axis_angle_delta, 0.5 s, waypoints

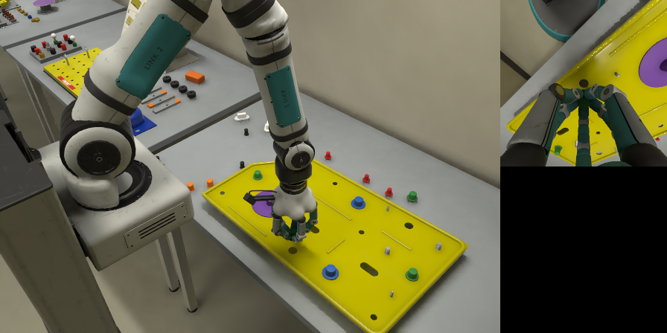R 398 -124 70, 0 0 -100, 100 -1 0, 15, tips 0 -15 145, 15 -5 145, 9 13 145, -9 13 145, -15 -5 146. Base. Camera -93 -666 885, 44 63 -64, 79 -61 -6

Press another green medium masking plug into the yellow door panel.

position: 0.1 0.1 -2.6; rotation: -0.09 -0.09 0.99 0.2; gripper: 0.0; thumb: 0.0 1.3 -0.8; index: -2.1 0.7 -1.3; middle: -1.2 -1.7 -1.3; ring: 1.3 -1.7 -1.3; little: 2.1 0.7 -1.5
base: 0.0 0.0 0.0
